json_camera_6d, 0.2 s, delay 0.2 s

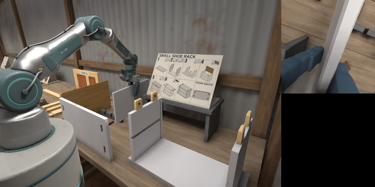R -56 8 1164, 5 94 33, -81 -16 56, 12. Base. Camera 1361, -5 -94 -33
{"arm": {"position": [-0.056, 0.008, 1.164], "rotation": [-0.585, 0.294, -0.756, -0.810, -0.159, 0.565], "gripper": 0.012}, "base": [0.000, 0.000, 0.000]}

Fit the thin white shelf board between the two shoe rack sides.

{"arm": {"position": [-0.068, -0.038, 1.125], "rotation": [-0.596, 0.279, -0.753, -0.803, -0.189, 0.565], "gripper": 0.000}, "base": [0.000, 0.000, 0.000]}
